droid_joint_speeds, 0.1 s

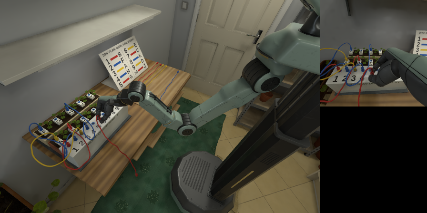R joints -33 32 106 -13 -94 57, 662 359 1003, 16 48 -86, 94 -34 -1, 0, tips 19 43 149, 21 70 150, 9 54 75, -14 51 68. Torso joints 569. Base. Camera 223 675 1613, 27 -64 -72, -88 -47 9

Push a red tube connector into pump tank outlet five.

[0.14, 0.20, -0.48, 0.16, 0.30, 0.01, 1.00, 0.000, 0.000, 0.000, 0.000, 0.000, 0.000, 0.000, 0.000, 0.000, 0.000, 0.000, 0.000, 0.000, 0.000, 0.000, 0.00]
